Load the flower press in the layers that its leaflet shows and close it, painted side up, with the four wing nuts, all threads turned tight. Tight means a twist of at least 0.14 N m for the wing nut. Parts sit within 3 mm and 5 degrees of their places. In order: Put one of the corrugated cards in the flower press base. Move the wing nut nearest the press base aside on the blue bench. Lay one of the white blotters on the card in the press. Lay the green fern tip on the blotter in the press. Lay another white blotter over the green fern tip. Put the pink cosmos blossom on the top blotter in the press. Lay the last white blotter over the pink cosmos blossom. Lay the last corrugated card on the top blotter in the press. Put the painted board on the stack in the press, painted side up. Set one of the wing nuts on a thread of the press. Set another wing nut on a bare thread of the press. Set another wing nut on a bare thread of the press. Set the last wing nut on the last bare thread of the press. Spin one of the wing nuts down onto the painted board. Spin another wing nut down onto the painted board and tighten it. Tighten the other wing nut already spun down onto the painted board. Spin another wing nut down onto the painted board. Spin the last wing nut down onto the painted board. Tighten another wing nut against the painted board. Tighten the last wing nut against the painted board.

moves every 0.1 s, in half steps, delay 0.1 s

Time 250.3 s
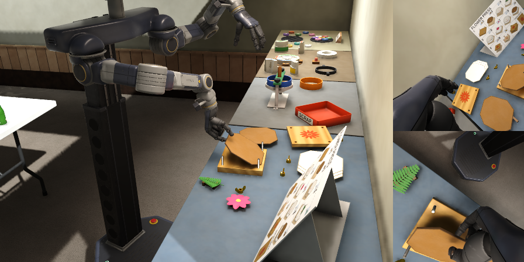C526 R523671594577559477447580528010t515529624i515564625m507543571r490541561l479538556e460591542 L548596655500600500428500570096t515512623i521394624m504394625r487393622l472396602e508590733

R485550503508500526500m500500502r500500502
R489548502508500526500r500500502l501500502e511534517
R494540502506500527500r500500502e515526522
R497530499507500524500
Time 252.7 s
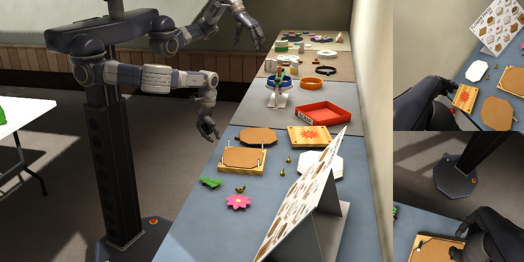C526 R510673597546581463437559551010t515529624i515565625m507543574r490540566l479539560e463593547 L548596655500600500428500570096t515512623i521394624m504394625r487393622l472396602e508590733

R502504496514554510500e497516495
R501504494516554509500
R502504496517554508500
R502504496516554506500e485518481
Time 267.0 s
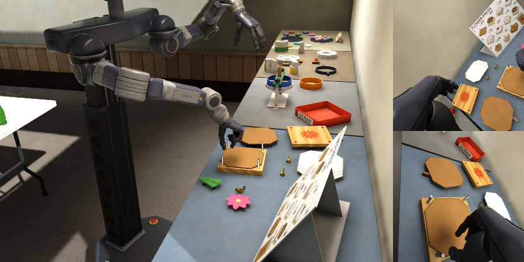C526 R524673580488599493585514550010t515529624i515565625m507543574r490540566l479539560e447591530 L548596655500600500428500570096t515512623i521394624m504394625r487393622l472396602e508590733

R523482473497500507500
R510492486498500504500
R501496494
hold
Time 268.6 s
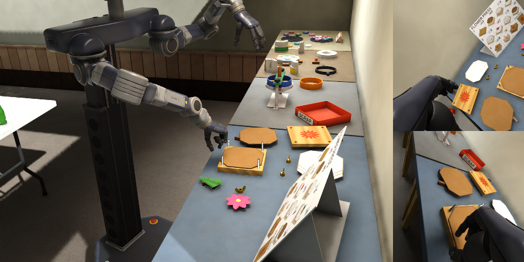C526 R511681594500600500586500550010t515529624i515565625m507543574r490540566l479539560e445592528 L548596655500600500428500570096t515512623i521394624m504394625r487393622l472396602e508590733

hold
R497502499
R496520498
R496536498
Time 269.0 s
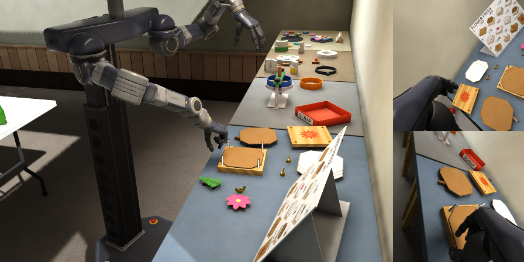C526 R511682594500600499586500550010t515529624i515565625m507543574r490540566l479539560e445592528 L548596655500600500428500570096t515512623i521394624m504394625r487393622l472396602e508590733

R499536498
R503524498
R506512498
R506498498
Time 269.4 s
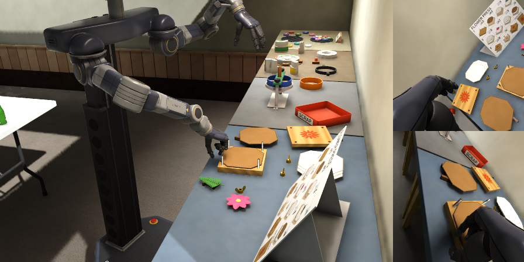C526 R511689594500600500586500550010t515529624i515565625m507543574r490540566l479539560e446598528 L548596655500600500428500570096t515512623i521394624m504394625r487393622l472396602e508590733

R500478500
R495460496500500500500e500458500 Le502502499
R508450480499502506500e508434509
R529446464495502511500
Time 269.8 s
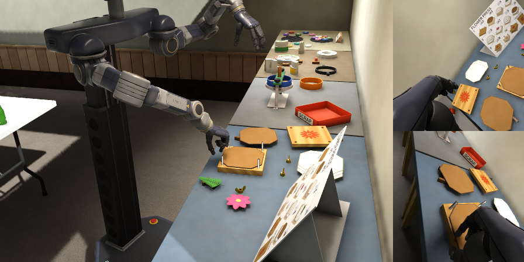C526 R512684593500600499587501550010t515529624i515565625m507543574r490540566l479539560e446594529 L548596655500600500428500570096t515512623i521394624m504394625r487393622l472396602e508590733

R547452451492500513500
R552464445493498514500
R550468442493500514500
R545470445493500514500e515512512
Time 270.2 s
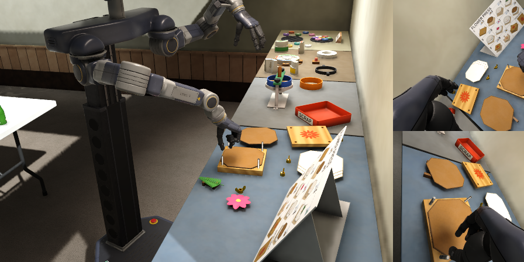C526 R522674582489599494586512549010t515529624i515565625m507543574r490540566l479539560e448586530 L548596655500600500428500570096t515512623i521394624m504394625r487393622l472396602e508590733

R535476459493498512500e521508517
R524484474495498506500e517502515
R510492486497500502500e511500509
Re505502504
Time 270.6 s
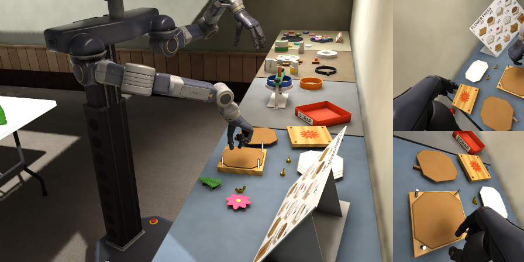C526 R530670574482598490585520549010t515529624i515565625m507543574r490540566l479539560e451588533 L548596655500600500428500570096t515512623i521394624m504394625r487393622l472396602e508590733

hold
hold
R493508493500514500500t500495500i500504500
R487520485499530503500
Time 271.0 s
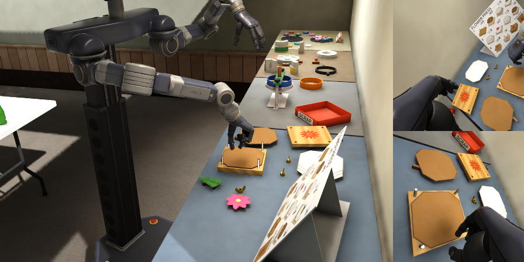C526 R530670573482598490585521548010t515529624i515565625m507543574r490540566l479539560e451588533 L548596655500600500428500570096t515512623i521394624m504394625r487393622l472396602e508590733

R486530476498542504500
R493536468498552501500
R513538462499554496500e516492516
R538536457500554490500e518514516
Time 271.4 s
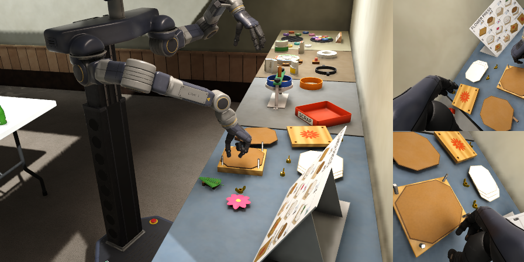C526 R528677567478597496596522517016t514524624i515569625m507543574r490540566l479539560e451585534 L548596655500600500428500570096t515512623i521394624m504394625r487393622l472396602e508590733

R561532454500550486500e522536519
R572532453499544481500e527552523
R576528456497540478500e528554527 Le502498499
R570524460495536479500
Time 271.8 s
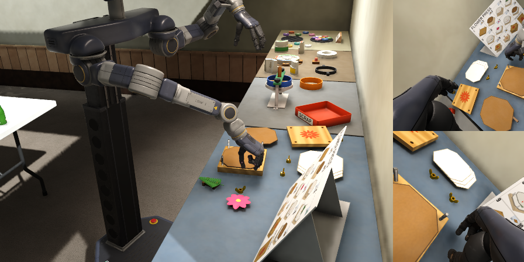C526 R543685558489599502598511482016t514524624i515569625m507543574r490540566l479539560e456592538 L548596655500600500428500570096t515512623i521394624m504394625r487393622l472396602e508590733

R553516471494526485500
R535510481495516489500
R517504489497508492500
hold
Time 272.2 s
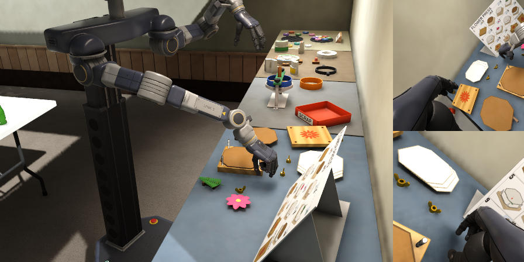C526 R554688552499600500594501465016t514524624i515569625m507543574r490540566l479539560e461599544 L548596655500600500428500570096t515512623i521394624m504394625r487393622l472396602e508590733

hold
hold
hold
hold
R497498502
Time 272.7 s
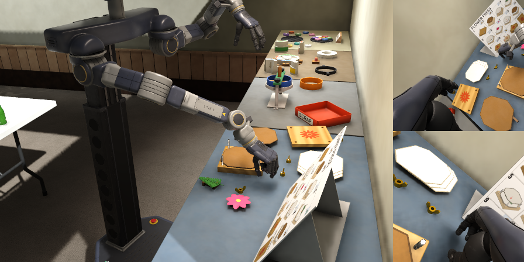C526 R554688552500600500594500465016t514524624i515569625m507543574r490540566l479539560e461600544 L548596655500600500428500570096t515512623i521394624m504394625r487393622l472396602e508590733

hold
hold
hold
Re494518495
Re490536490
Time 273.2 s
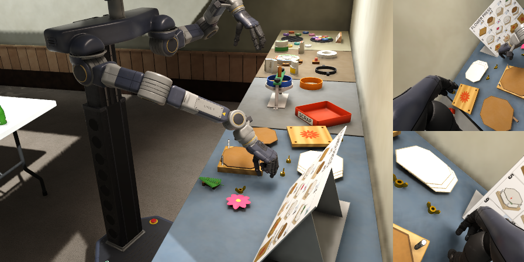C526 R554688552500600500594500465016t514524624i515569625m507543574r490540566l479539560e461599544 L548596655500600500428500570096t515512623i521394624m504394625r487393622l472396602e508590733

Re488544489
R497498499e484546491
Re485552496
Re487548499
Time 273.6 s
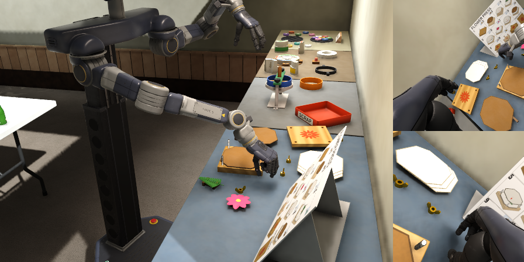C526 R554688552500600500594500465016t514524624i515569625m507543574r490540566l479539560e458607542 L548596655500600500428500570096t515512623i521394624m504394625r487393622l472396602e508590733

Re488548503
Re487550506
Re488548511
Re490546514
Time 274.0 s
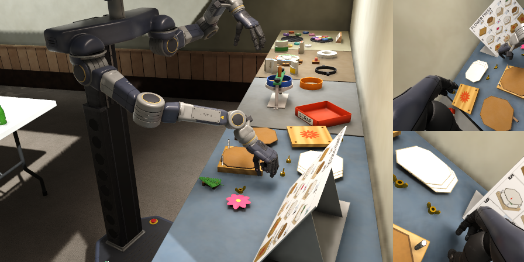C526 R554688552500600500594500465016t514524624i515569625m507543574r490540566l479539560e455618542 L548596655500600500428500570096t515512623i521394624m504394625r487393622l472396602e508590733

Re492544517
Re493544522
Re495542525
Re496538527
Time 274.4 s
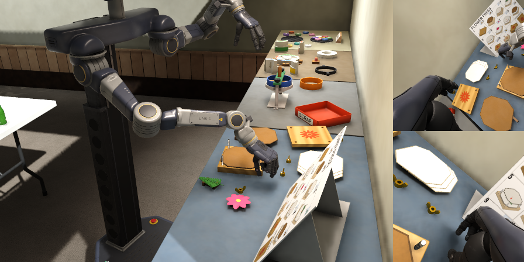C526 R554688552500600500594500465016t514524624i515569625m507543574r490540566l479539560e452628545 L548596655500600500428500570096t515512623i521394624m504394625r487393622l472396602e508590733

hold
hold
hold
hold
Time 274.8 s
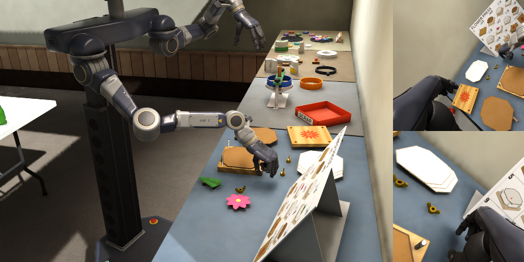C526 R554688552500600500594500465016t514524624i515569625m507543574r490540566l479539560e451633548 L548596655500600500428500570096t515512623i521394624m504394625r487393622l472396602e508590733

Li498500500m500512501r500507501l500501500
Li496500500m500543488r500533498l502518507
Li495500500m501559464r502562474l505549500
Lm502546454r502556453l507563475
Li498500500m502522464r503533451l505546453
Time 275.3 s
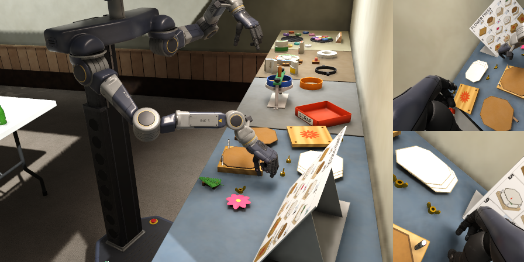C526 R554688552500600500594500465016t514524624i515569625m507543574r490540566l479539560e451632548 L548596655500600500428500570077t515512623i517395624m505446604r487442610l474429608e508590733

Lm501505484r502508471l503518460
Lm501502493l500501479
Lm500500495l501500496
R484494494 L500508493500498500500t500493501i499507501r500499496l501499496
